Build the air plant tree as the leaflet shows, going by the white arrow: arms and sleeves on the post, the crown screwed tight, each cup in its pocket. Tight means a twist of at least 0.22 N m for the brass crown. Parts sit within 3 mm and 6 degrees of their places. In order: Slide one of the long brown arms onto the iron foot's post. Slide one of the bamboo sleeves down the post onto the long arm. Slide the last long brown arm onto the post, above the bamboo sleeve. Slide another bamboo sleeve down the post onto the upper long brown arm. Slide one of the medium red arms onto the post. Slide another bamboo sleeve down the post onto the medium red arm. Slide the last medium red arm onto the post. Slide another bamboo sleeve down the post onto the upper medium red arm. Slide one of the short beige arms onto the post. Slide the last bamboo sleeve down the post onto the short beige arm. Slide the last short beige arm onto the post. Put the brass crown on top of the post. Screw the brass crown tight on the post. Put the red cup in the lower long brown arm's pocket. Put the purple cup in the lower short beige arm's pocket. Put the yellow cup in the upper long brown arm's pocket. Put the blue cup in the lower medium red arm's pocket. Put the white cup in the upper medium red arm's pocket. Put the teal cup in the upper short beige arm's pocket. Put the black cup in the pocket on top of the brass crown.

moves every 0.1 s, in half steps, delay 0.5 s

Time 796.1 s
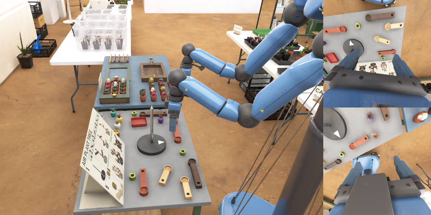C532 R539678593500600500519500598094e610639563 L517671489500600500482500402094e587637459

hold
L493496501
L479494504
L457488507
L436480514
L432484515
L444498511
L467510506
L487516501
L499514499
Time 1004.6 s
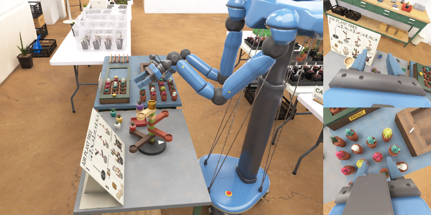C532 R510707687443582506512501599056e608685644 L470652547419550468463500593056e581668550

B513502576
B514503575
B513503572
B512502569
B511502562
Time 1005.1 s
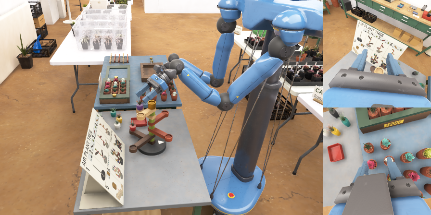C532 R487707653442582494490500599056e593685633 L479652508428550451444500583056e587668536

B510502554
B508501544
B506500534
B504500521
R500500503 B502500509
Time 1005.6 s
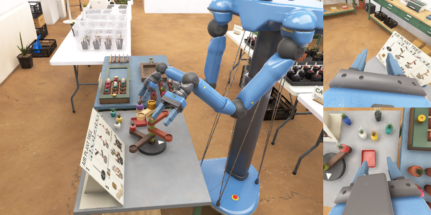C532 R470707605446582479463500593056e577685615 L503652463445550434423500564056e599668520

hold
hold
hold
hold
hold
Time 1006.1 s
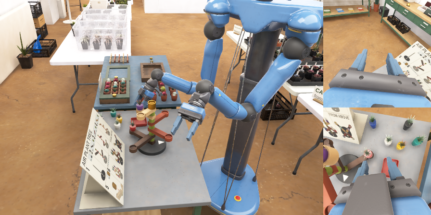C532 R467707577450582471449500586056e571685604 L521652442456550426414500551056e607668513

R495504510500500503500
R488512525497498506500
R477522549493498510500
R468530568491498514500
R462536579490496518500
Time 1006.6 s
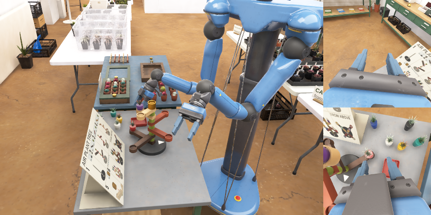C532 R467707577450581470449500586056e571685604 L521652442456550426414500551056e607668513

R456540585488496519500
R455542583488496519500
R457542574491498517500
R461542540494500511500
R466538507497500506500
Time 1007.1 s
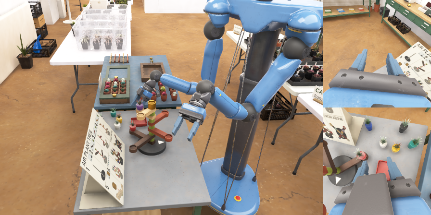C532 R461713589444575465447500585056e571685604 L521652442456550426414500551056e607668513

R476528492
R485516490
R495508494
hold
R500500500
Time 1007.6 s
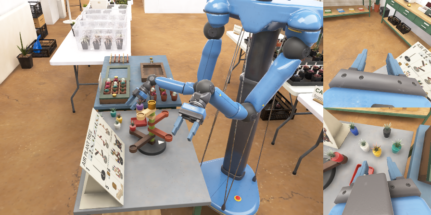C532 R449725606435563457445500583056e562684607 L521652442456550426414500551056e607668513

hold
hold
hold
hold
hold
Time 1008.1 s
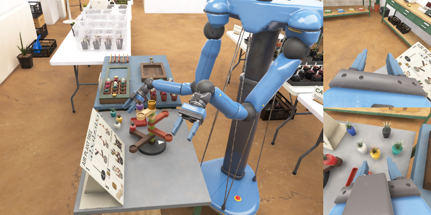C532 R446728604435563457445500583056e560684607 L521652442456550426414500551056e607668513

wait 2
R499506490500498500500
R492514480
R480530475
R468544475
R464544476
R467536479
R476524484
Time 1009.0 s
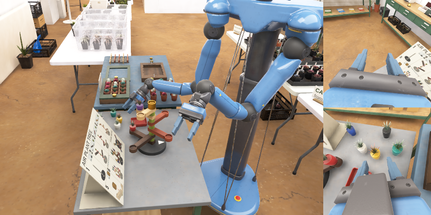C532 R446729603435563456444500583056e560684607 L521652442456550426414500551056e607668513

R486514491
R493504496
hold
hold
R503500500500500500476
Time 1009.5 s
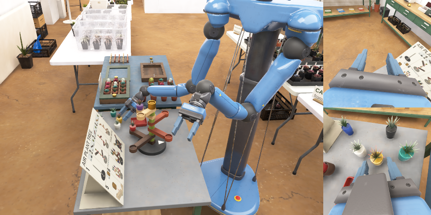C532 R438739597436563456444500583056e552682608 L521652442456550426414500551056e607668513

hold
R500500500
hold
hold
hold
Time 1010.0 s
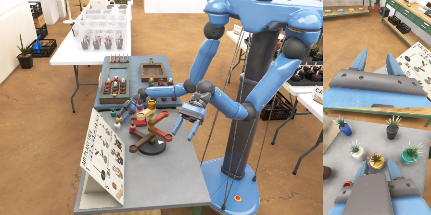C532 R436741595436563456444500583056e549682608 L521652442456550426414500551056e607668513

R500500500500500500492
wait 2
R500488500
R500472500
R499448499
R499426496
R495406489501502499500
R488394481501504499500
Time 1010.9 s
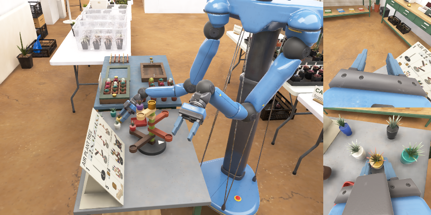C532 R436741595436563456444500583038e550682608 L521652442456550426414500551056e607668513

R485390475501506499500
R482390473501506499500
R483390470501506499500
R484390466499508499500
R493396455500508497500
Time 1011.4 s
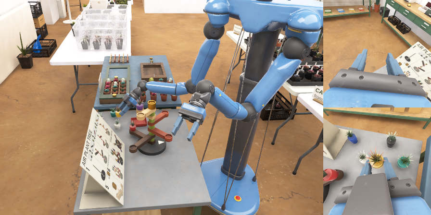C532 R435725594436563457445500583038e552683607 L521652442456550426414500551056e607668513

R503404439501506499500
R517418424501506499500
R528434413500506497500
R537450408500504497500
R543464405501504499500
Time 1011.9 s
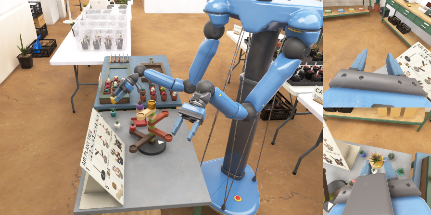C532 R431692585434565463451500587038e544680604 L521652442456550426414500551056e607668513

R547474404500504500500
R550482401500502500500
R553490401500502497500
R554494403500502497500
R555498404500502500500
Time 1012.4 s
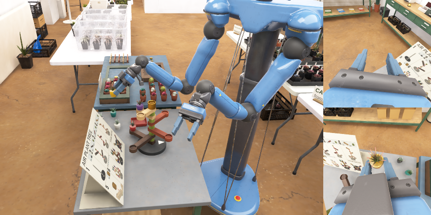C532 R437674565433567467456500590038e541679598 L521652442456550426414500551056e607668513

R555502404500502500500
R555506404500504497500
R555508404500504497500
R555514404501504499500
R554520405501508499500
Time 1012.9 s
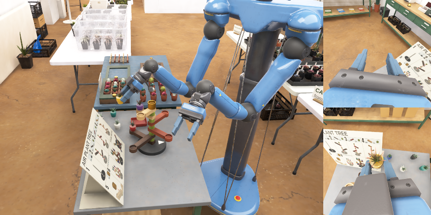C532 R452670535433568470459500591038e545679586 L521652442456550426414500551056e607668513

R552530410500512497500
R548542417499516499500
R534560440500522497500
R518574469500528497500
R495588510499532496500
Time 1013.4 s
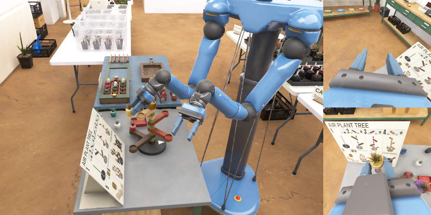C532 R466672512433569473463499593038e549677576 L521652442456550426414500551056e607668513

R478592540499534496500
R470590556500534497500
R471584554500532497500
R475570546500526497500
R481552535500520500500
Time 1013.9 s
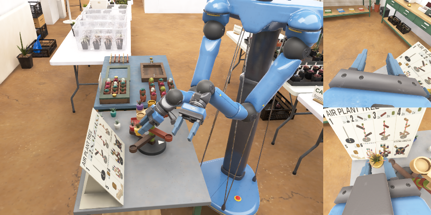C532 R477686493430571487481499598038e552674566 L521652442456550426414500551056e607668513

R489534524500514500500
R495520513
R497506506500502500500
hold
hold
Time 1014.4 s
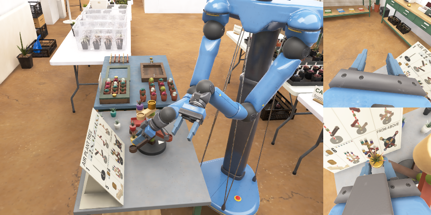C532 R469711506432573509513500599038e551675569 L521652442456550426414500551056e607668513

R501500501
hold
hold
R499504501499500499500
R499512501
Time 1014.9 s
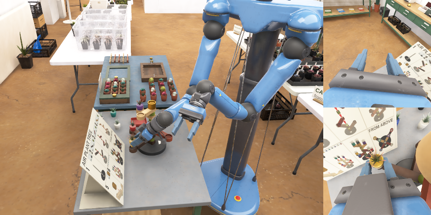C532 R467715509432573513518500598038e550675569 L521652442456550426414500551056e607668513

R499516501
R499514501
R499510501
R499506501
R497502500
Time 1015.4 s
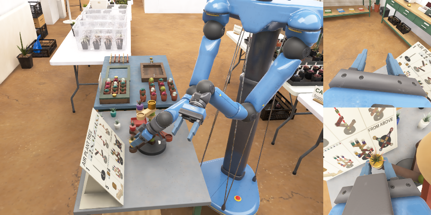C532 R467716509433573512518500598038e550675569 L521652442456550426414500551056e607668513

R497502500
R500504500501500507500
R503504500501500513500
R506506500502500514500
R504504499504500516500
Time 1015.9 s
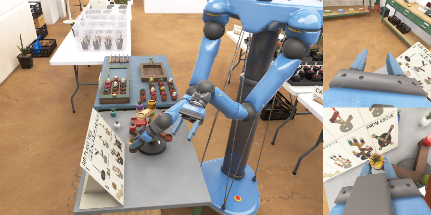C532 R467719509433573512518500598038e550675569 L521652442456550426414500551056e607668513

R503502500504500513500
R503502500501500507500
hold
hold
hold
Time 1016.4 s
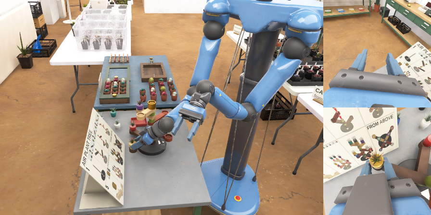C532 R467721509427567513518500598038e551675569 L521652442456550426414500551056e607668513

R500500500500500500518
hold
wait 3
R500500500
hold
hold
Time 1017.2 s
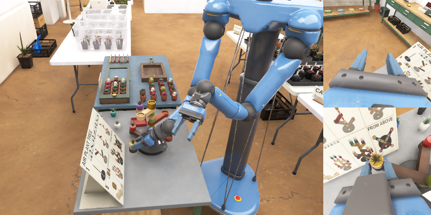C532 R467721509423562514518500598038e552676569 L521652442456550426414500551056e607668513

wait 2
R510492499
R521482496
R536468494500502497500
R540456493499508496500
R521446494498522489500
R496440496494538481500
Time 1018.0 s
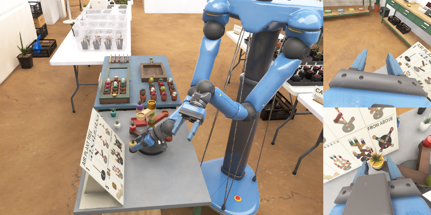C532 R467721509423563514518500598056e552676569 L521652442456550426414500551056e607668513

R470442498491550476500
R455450501488556473500
R450458506484558474500
R454466513478556474500
R460474521473554474500
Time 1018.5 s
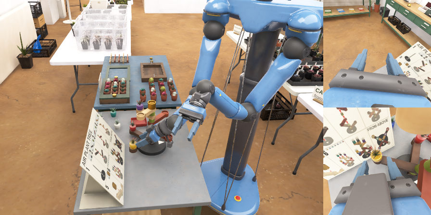C532 R475712508427566519526501597056e554675567 L521652442456550426414500551056e607668513

R467484529468552475500
R471496536465550478500
R472504540461548479500
R475512546458546482500
R477516549457544486500
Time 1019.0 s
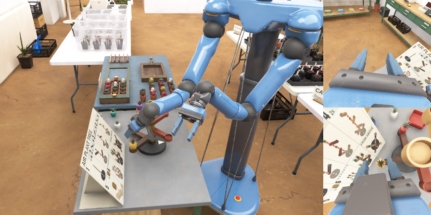C532 R463698509465586537574501568056e530654551 L521652442456550426414500551056e607668513

R479520553454544491500
R480522555453542494500
R478524556453542497500
R476524556455544501500
R474526557456546506500
